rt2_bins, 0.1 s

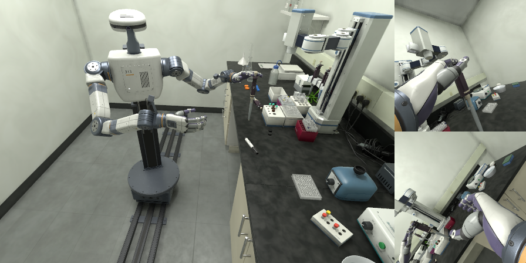R 583 231 264, -32 95 0, 95 32 0, 68, tips 15 6 124, 21 88 126, 4 88 125, -12 89 121, -28 91 108. L 424 543 286, 90 6 -43, -41 -21 -89, 31, tips 69 -87 87, 31 -129 111, 5 -138 117, -20 -129 111, -45 -109 96. Base. Camera 1298 22 705, -78 23 -58, 27 96 1

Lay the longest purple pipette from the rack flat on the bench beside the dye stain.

0 128 128 128 128 128 128 75 128 128 128 128 128 128 128 128 128 128 128 128 128 128 128 136 113 126 128 128 116 170 128 128 128 128 128 128 128 128 128 128 128 128 128 128 128 128 128 128
